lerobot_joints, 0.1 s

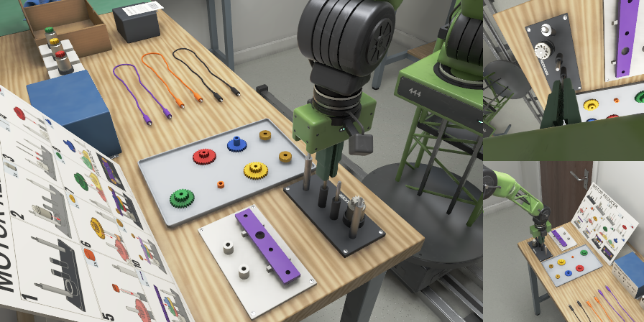R joints -9 29 116 0 35 -73, 729 106 73, 0 0 -100, 99 -15 0, 5. Torso joints 552. Camera 1102 401 514, -44 -62 -66, -80 60 -4
{"j1.pos": -8.9, "j2.pos": 28.9, "j3.pos": 116.0, "j4.pos": 0.3, "j5.pos": 35.0, "j6.pos": -72.8, "grip.pos": 4, "t1.pos": 552.0}

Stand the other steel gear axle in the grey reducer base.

{"j1.pos": -8.9, "j2.pos": 29.2, "j3.pos": 116.2, "j4.pos": 0.4, "j5.pos": 34.4, "j6.pos": -72.9, "grip.pos": 0, "t1.pos": 552.0}
